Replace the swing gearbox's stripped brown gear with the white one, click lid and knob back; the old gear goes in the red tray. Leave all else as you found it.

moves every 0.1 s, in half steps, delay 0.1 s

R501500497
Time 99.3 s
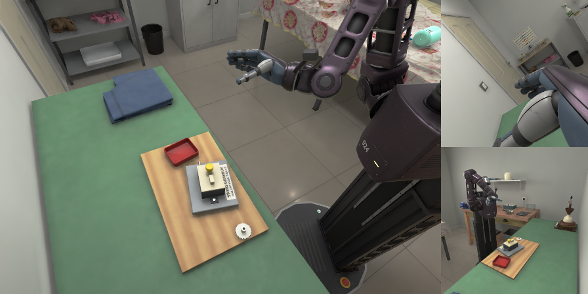C551 R511582374402512483482496598080t513490603i518589604m503590605r489590602l476588586e589535394

hold
Ri501500500r500491501l500498501
Rm501500500r500464495l502480506
Ri502500500m502500500r502447472l505455497
Rr502458456l506449473
Rr502482464l503469461
Rl501491472
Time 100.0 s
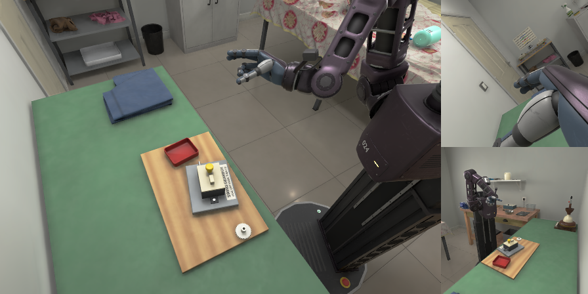C551 R511582374402512483482496598080t513490603i520589604m505590605r491534568l482534572e589535394

Rl500501487
Rt500501500i500499500m500499500r500500496l501501495
R498500496499498498500t500512501i500485501m500488500
R498502494498496496500t500512501
R494504492494492492500t500514501i500488500m500488500e495504530
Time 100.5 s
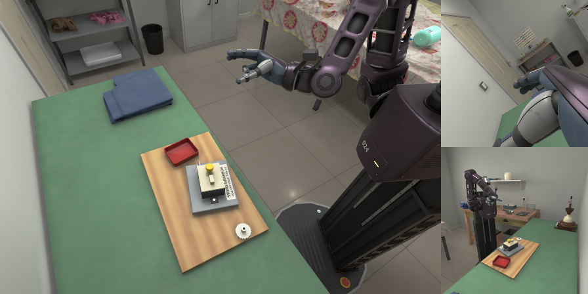C551 R511582374402513483482496598079t513493604i520584605m505586605r491534557l482533551e589535394

R491506489491486484500t500513500i500489500m500488500e488510555
R486506486490478480500t500512500i500490500m500488500e486514573
R483506485489472479500t500505500i500495500m500490500e489518578
R482506483492466480500t500504500i500497500e482528589
R482506482496462480500t500503500i500497500m500498500e473542598
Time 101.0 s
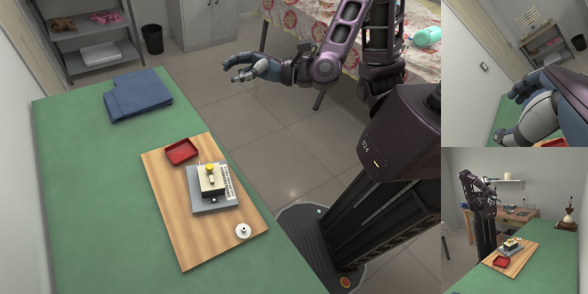C551 R508584371409524466466507594040t513512605i520565605m505565605r491533556l482533550e586539411

R482508483502462484500t501516497i499491499m500494498r500500498l500500498e467552593
R482514488510462487500t500505499i500497499m500497499r500500499l500499500e465558583
R483518490516464491500t500498500i500502500m500501500e468560574
R484522492519464492500l500500501e469562567
R485526495520464496500e474566563
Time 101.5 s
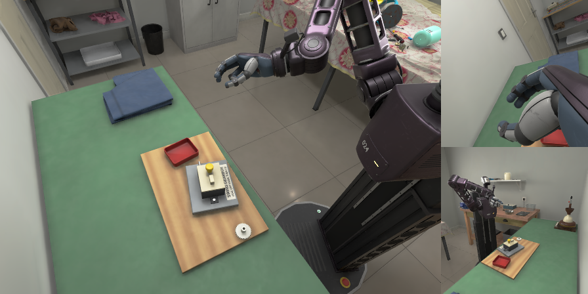C551 R504587367428538442440508580031t513518604i520562605m505562605r492533555l482532550e578553431

R489528500523464497500e479566560
R493530503523464499500e484566556
R495532504524464501500e486566551
R498536505523466504500e493560546
R499538507523466504500e499556539
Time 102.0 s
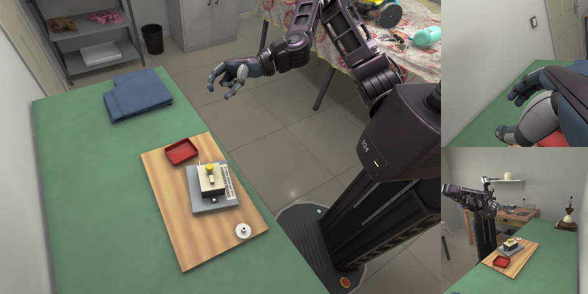C551 R502595368448551432419496558035t513516604i520563605m505564605r492533555l482533550e574568443

R501540508526466505500e504548535
R503542507524466505500e506542530
R504544509525466507500e506544530
R506546508525468507500e505546528
R506548510525468507500e506544526
